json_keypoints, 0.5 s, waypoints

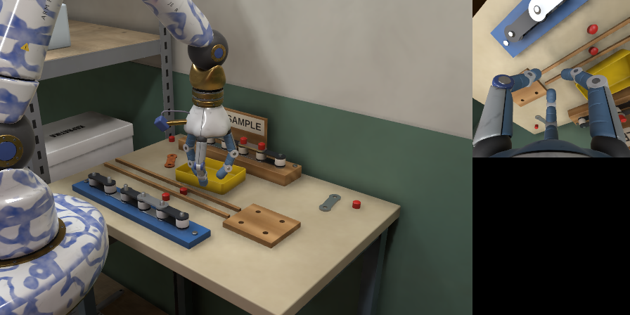R 430 -82 92, -1 2 -100, 89 45 0, 37, tips 0 -27 147, 23 13 146, -23 13 147. Base. Camera -257 -718 536, 71 58 -40, 63 -77 0
{"arm": {"points": [432.0, -84.3, 211.5, 404.8, -94.6, 91.7, 455.9, -69.0, 91.5], "thumb": [0.0, -26.8, 146.7], "index": [22.9, 13.4, 146.4], "middle": [-22.8, 13.2, 146.8]}, "base": [0.0, 0.0, 0.000]}

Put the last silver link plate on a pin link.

{"arm": {"points": [512.1, -153.2, 204.9, 497.6, -176.1, 84.5, 526.9, -126.9, 85.2], "thumb": [0.0, -26.1, 146.1], "index": [23.0, 13.6, 146.3], "middle": [-23.1, 12.7, 146.7]}}
